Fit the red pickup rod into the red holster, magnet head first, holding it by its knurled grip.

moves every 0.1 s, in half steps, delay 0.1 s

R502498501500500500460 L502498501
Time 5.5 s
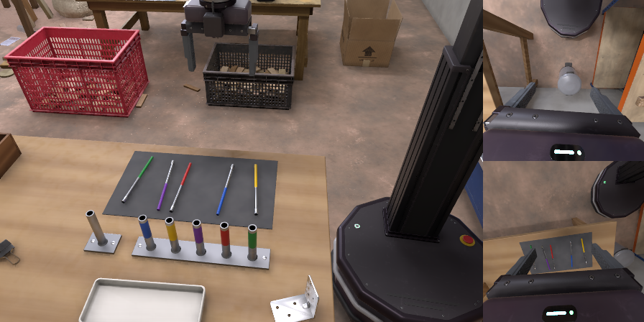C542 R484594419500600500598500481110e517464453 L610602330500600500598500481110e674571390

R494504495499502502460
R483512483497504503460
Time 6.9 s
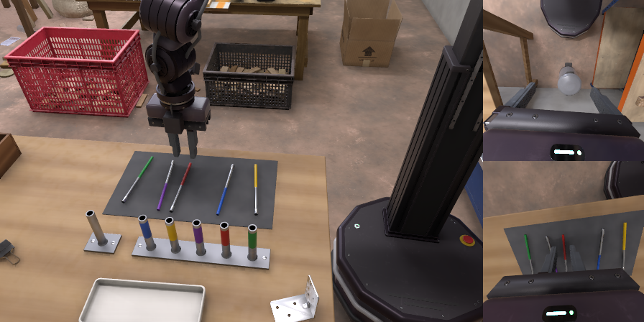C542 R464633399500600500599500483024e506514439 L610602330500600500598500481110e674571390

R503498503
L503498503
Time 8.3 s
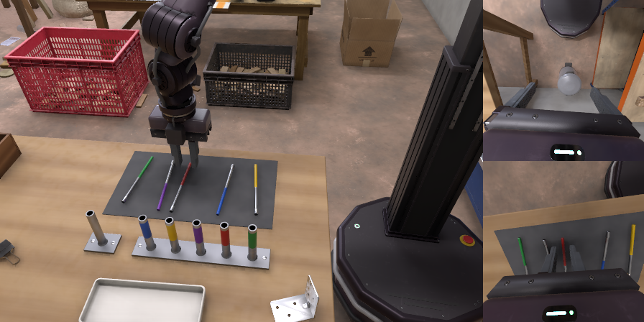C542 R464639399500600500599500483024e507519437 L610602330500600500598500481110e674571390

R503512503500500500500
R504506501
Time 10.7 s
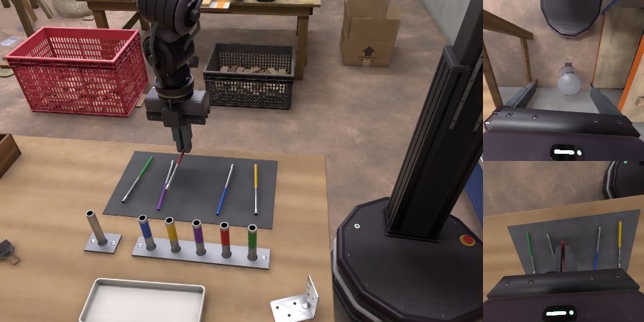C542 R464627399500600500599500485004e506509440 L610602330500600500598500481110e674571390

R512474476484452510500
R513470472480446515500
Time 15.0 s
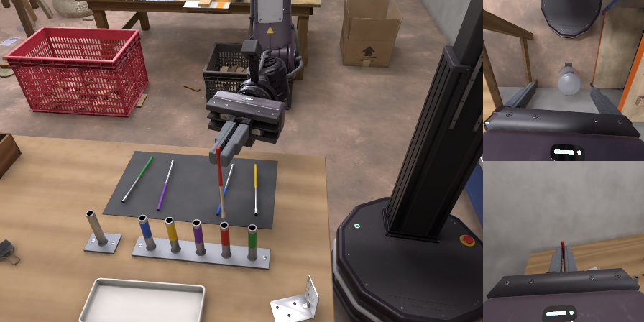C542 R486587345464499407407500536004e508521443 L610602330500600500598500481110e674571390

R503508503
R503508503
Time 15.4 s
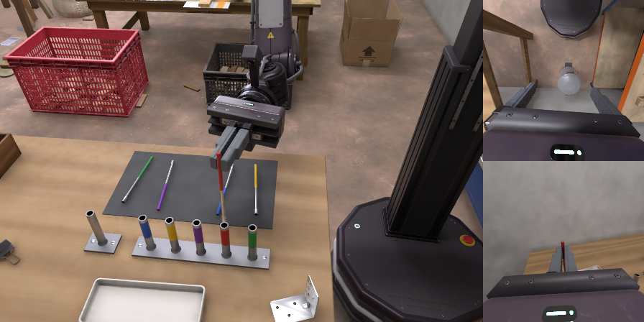C542 R486589345464499407407500536004e509523443 L610602330500600500598500481110e674571390

R502508501
R502508501
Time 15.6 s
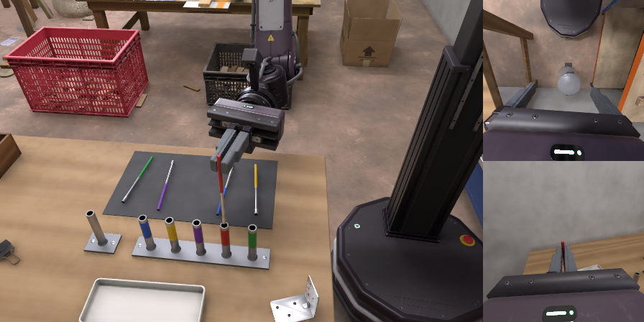C542 R486590345464499407407500536004e510525442 L610602330500600500598500481110e674571390

R504508501
R504508501
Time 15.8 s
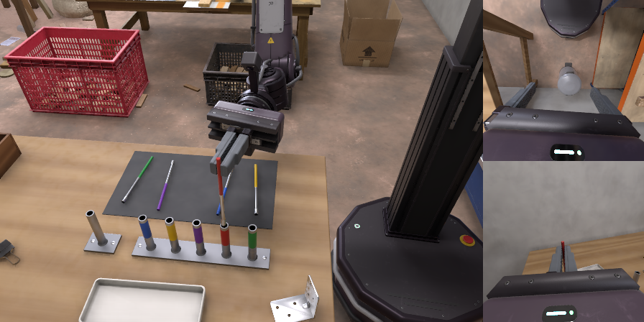C542 R486592345464499407407500536004e510526442 L610602330500600500598500481110e674571390

R502504501
R502500501
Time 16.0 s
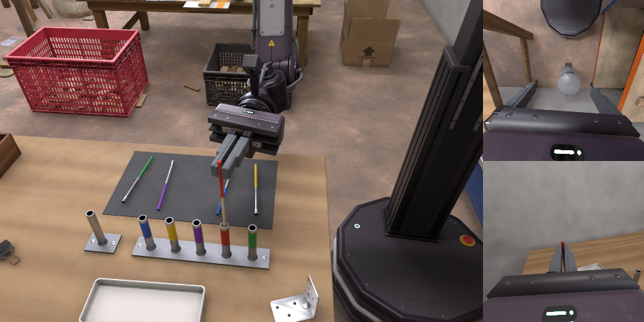C542 R486593345464499407407500536004e510527442 L610602330500600500598500481110e674571390

hold
R503498503
hold
R503504503
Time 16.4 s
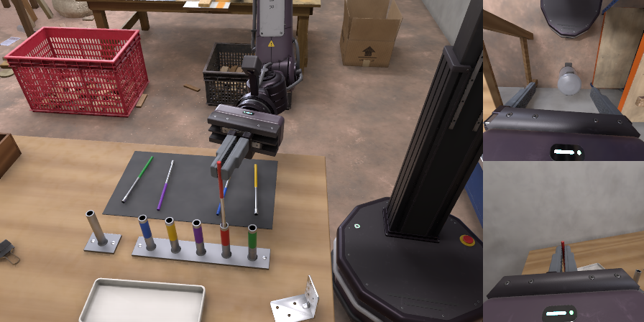C542 R486593345464499407407500536004e510527442 L610602330500600500598500481110e674571390

R503516503
R503528503
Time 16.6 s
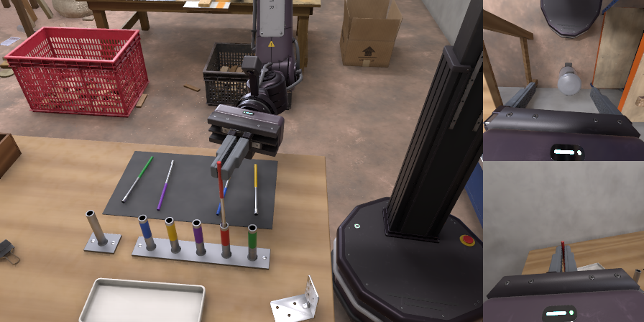C542 R486593345464499407407500536004e511528442 L610602330500600500598500481110e674571390

R502538501e516538487
R502544501e520544482
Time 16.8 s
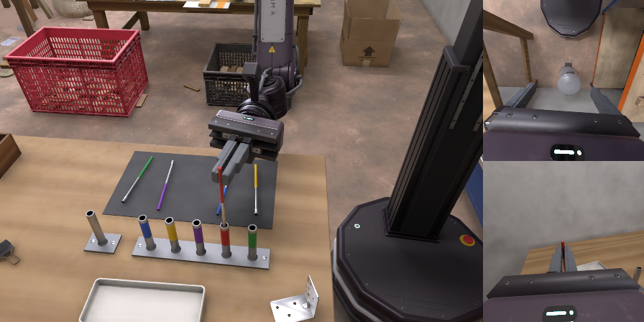C542 R486597345464499407407500536004e512531442 L610602330500600500598500481110e674571390

R502546501
R503542503
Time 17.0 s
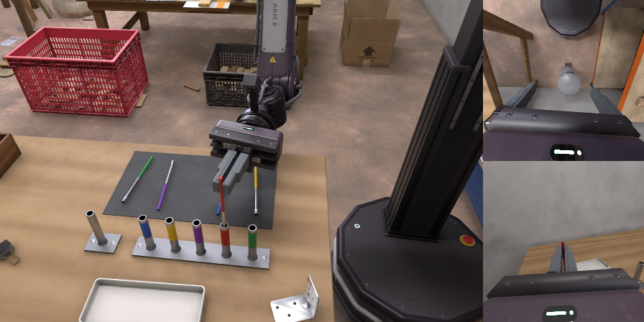C542 R486602345464499407407500536004e514535440 L610602330500600500598500481110e674571390

R503534503
R503524503
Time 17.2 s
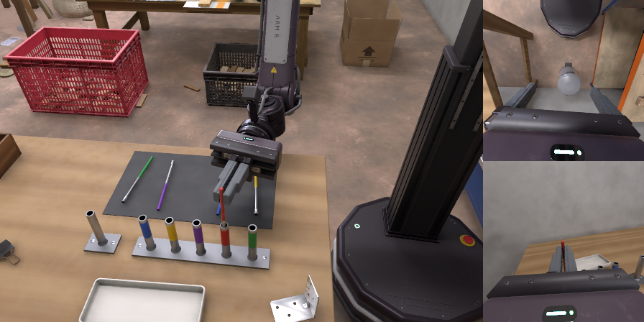C542 R486607345464499407407500536004e517540439 L610602330500600500598500481110e674570390

R502514501
R502508501
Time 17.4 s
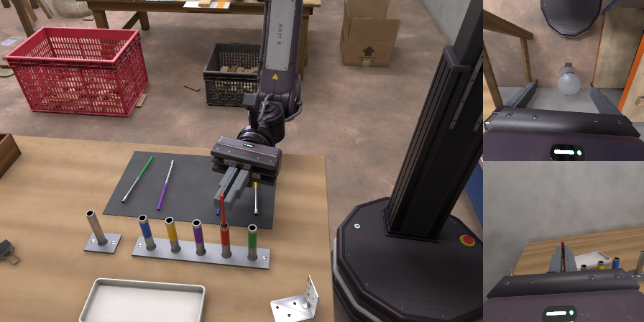C542 R486610345464499407407500536004e519543438 L610602330500600500598500481110e674570390

R502506501
hold
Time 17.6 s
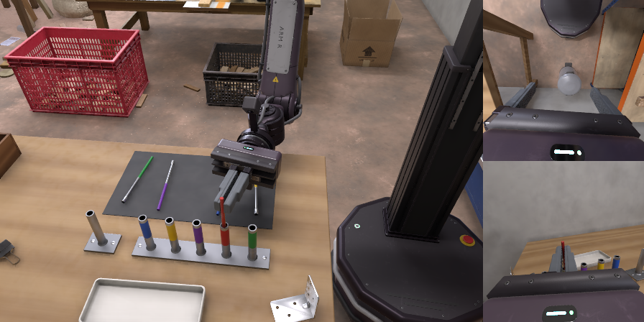C542 R486611345464499407407500536004e519544438 L610602330500600500598500481110e674570390

R502498501
hold
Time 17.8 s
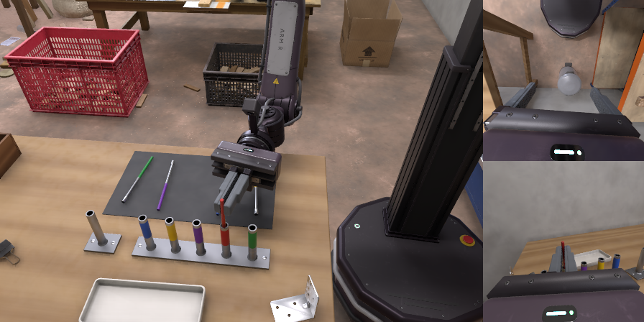C542 R486612345464499407407500536004e520545438 L610602330500600500598500481110e674570390

hold
R503498503500500500530
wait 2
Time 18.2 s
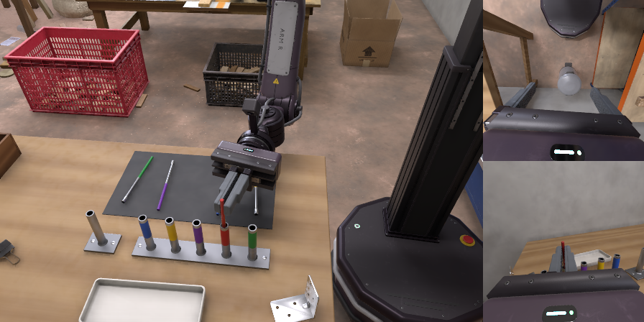C542 R486612345464499407407500536004e520545438 L610602330500600500598500481110e674570390

hold
hold
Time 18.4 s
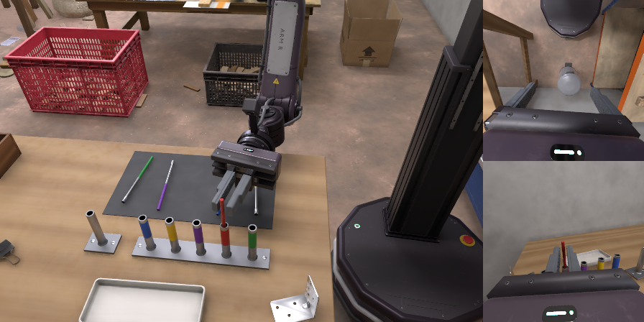C542 R486612345464499407407500536027e520545438 L610602330500600500598500481110e674570390

hold
R504498508
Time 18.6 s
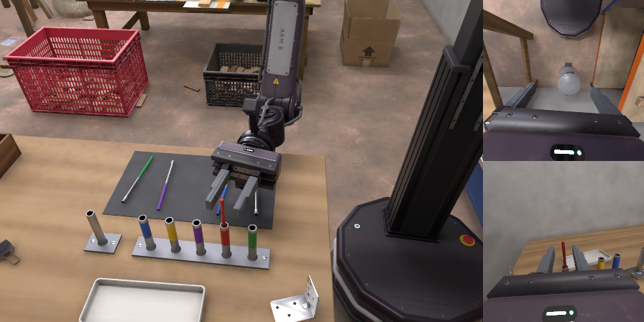C542 R486612345464499407407500536034e520545438 L610602330500600500598500481110e674570390

R509496520
R516494537
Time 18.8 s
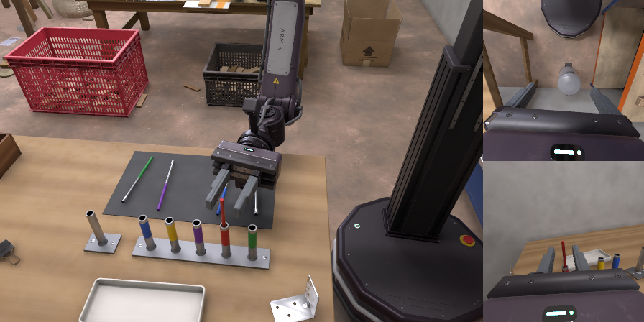C542 R486612346464499407407500536034e520545438 L610602330500600500598500481110e674570390

R520492548
R522488552
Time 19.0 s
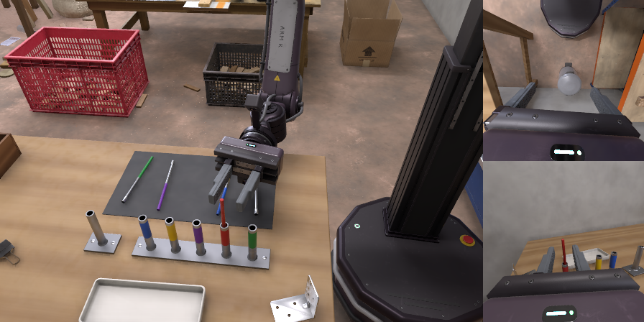C542 R487612349464499407407500536034e519543440 L610602330500600500598500481110e674570390

R522482552e495484532
R520482548e498486537
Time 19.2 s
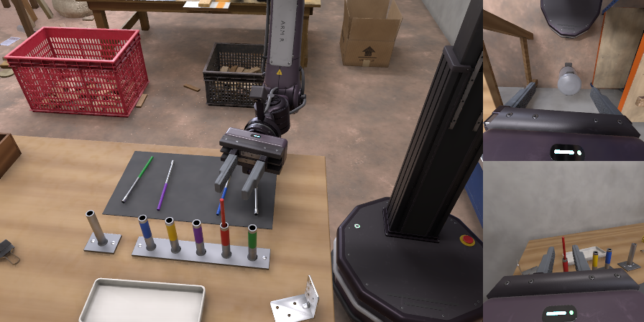C542 R490611355464500407407500536034e518541442 L610602330500600500598500481110e674570390

R518482541e499486533
R514484527e499490520
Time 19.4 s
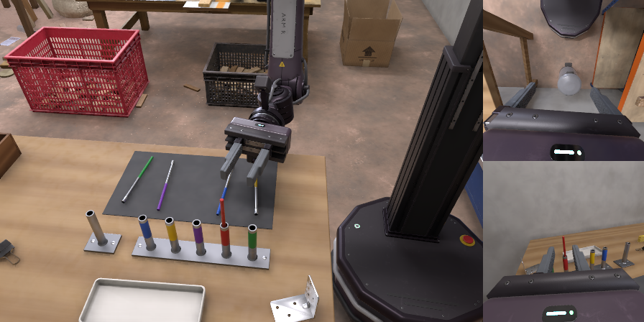C542 R492609361464500407407500536034e518539448 L610602330500600500598500481110e674571390

hold
R503498503
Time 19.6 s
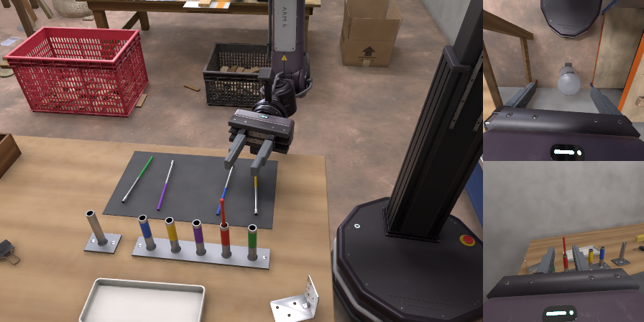C542 R493607363464500407407500536034e517538449 L610602330500600500598500481110e674570390

hold
hold
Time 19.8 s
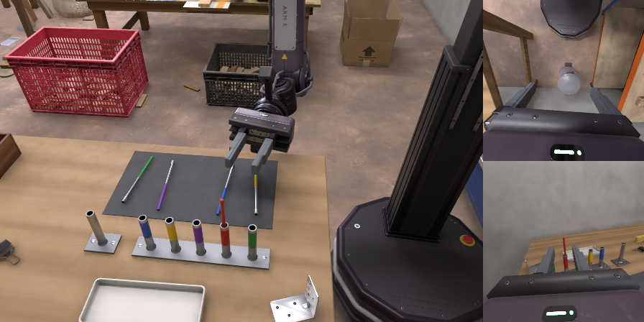C542 R493607364464499407407500536034e517538449 L610602330500600500598500481110e674570390

hold
hold
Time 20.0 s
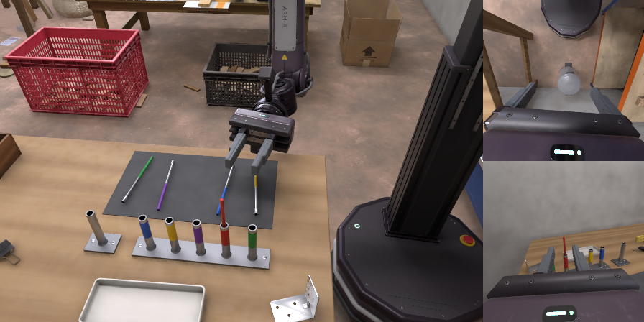C542 R493607363464499407407500536034e518538449 L610602330500600500598500481110e674570390

hold
hold
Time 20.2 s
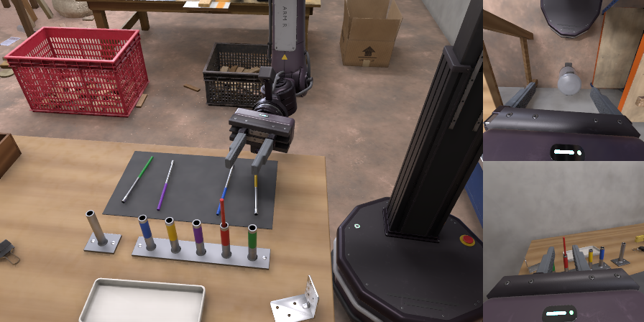C542 R493607364464499407407500536034e518538449 L610602330500600500598500481110e674570390

hold
hold
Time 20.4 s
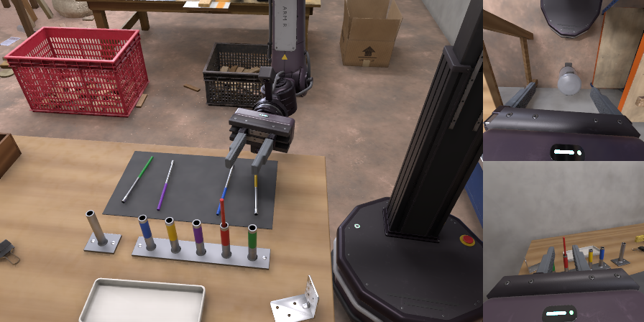C542 R493607364464499407407500536034e518538449 L610602330500600500598500481110e674570390

hold
hold
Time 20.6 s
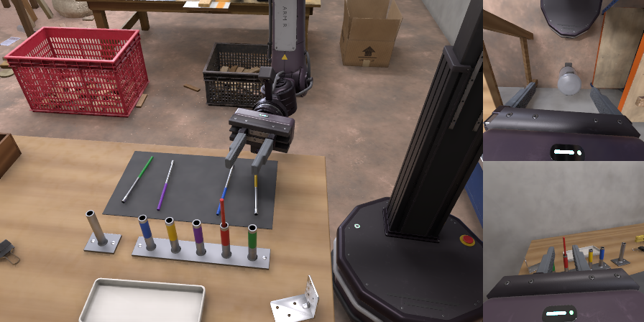C542 R493607364464499407407500536034e518538449 L610602330500600500598500481110e674570390

done
